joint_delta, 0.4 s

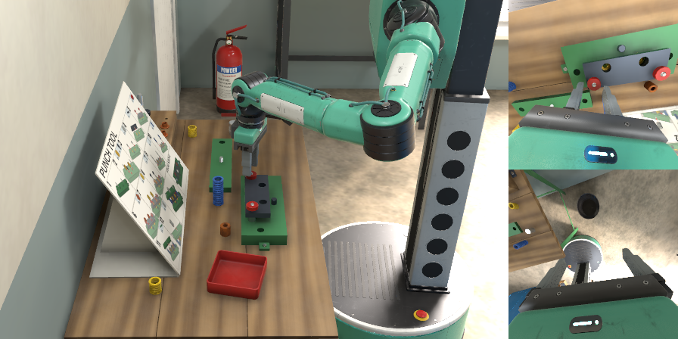R joints 113 54 -92 118 -71 98 -115, 477 -241 336, 0 0 -100, 0 -100 0, 110. L joints 57 77 -68 121 79 -84 -152, 450 402 92, 0 -1 -100, 25 97 -1, 37. Torso joints 652. Base. Camera 346 1793 962, 6 -84 -53, -100 -8 2

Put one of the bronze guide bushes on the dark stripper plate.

L578386509435522406589495 B500500500
